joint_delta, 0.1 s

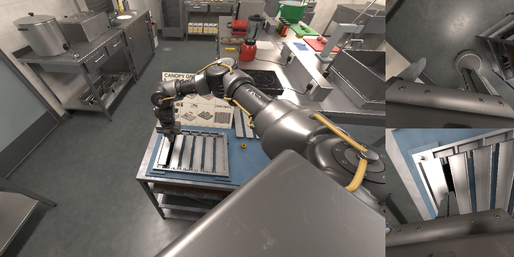R joints 84 24 -108 77 -69 -3 5, 582 -233 72, 3 -3 -100, -66 -75 0, 1. L joints -28 125 23 116 -68 23 136, 418 476 325, 0 0 -100, 0 -100 0, 110. Torso joints 905. Base. Head -35 48. Camera 116 -44 699, 55 -38 -74, -57 -82 0

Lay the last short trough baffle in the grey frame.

R497498500497504496499499 L500499500500500500499500 B500500500
